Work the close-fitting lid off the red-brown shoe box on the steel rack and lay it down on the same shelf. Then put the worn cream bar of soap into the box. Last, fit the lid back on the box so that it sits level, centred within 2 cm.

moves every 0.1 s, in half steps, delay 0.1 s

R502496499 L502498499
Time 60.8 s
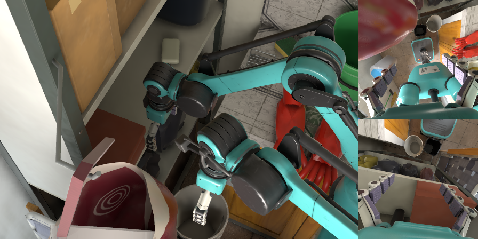C560 R490814425500600500457500410116e564691390 L519750351500600500543500590116e590670273

L503496498
hold
Re502506499 Le498506501
Re503510498 Le498512501
Re507512495 Le498518501
Re509514496 Le498522501
Re511516495 L502496499e500526500
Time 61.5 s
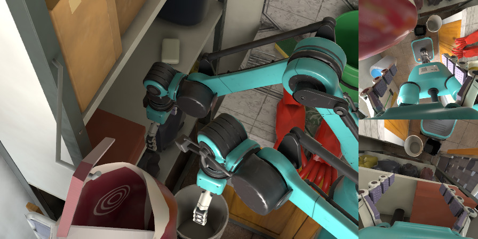C560 R490814425500600500457500410116e565692389 L519750351500600500543500590116e590672272

Re513518494 Le500530500
Re514522493 Le500534500
R502494499e516524491 Le500538500
Re518526490 Le500542500
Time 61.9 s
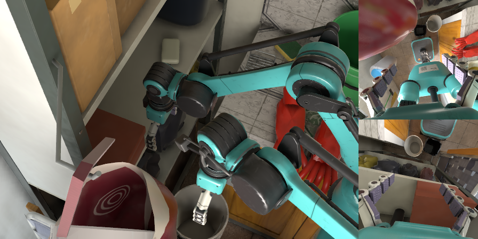C560 R490814425500600500457500410116e568695388 L519750352500600500543500590116e590678272

Re519528492 Le500544500
Re520532491 Le498546501
Re520534491 Le499550503
Re522536490 Le498552504
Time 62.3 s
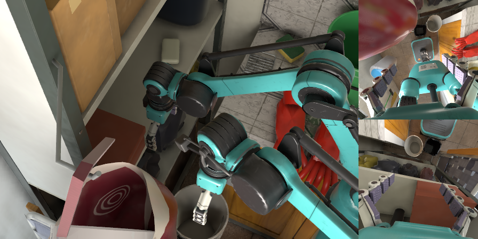C560 R490814425500600500457500410116e570698387 L519750351500600500543500590116e591683272

Re520538491 Le496552505
Re520538491 Le496552505
Re520540491 L503496498e495552506
Re520540491 Le495552506
